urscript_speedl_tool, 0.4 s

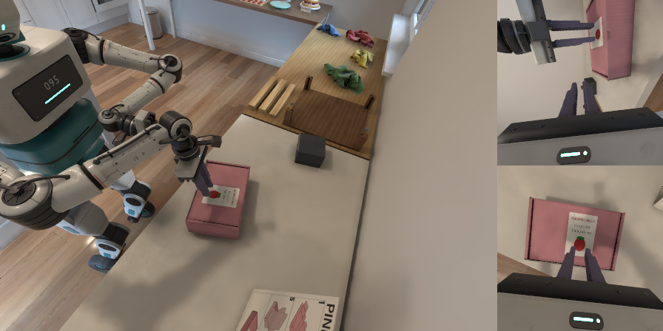R -85 627 416, 24 97 -3, -14 0 -99, 24. L -160 562 558, 98 17 -14, -17 98 2, 14. Base. Camera 740, 6 77 64, 100 -8 0

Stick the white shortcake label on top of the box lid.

speedl(in_tool([0.007, 0.101, -0.128, 0.00, 0.00, 0.00]), a=5) # right
rq_move(128) # right
speedl(in_tool([0.000, 0.000, 0.000, 0.00, 0.00, 0.00]), a=5) # left
rq_move(127) # left
set_base([0.000, 0.000, 0.000])
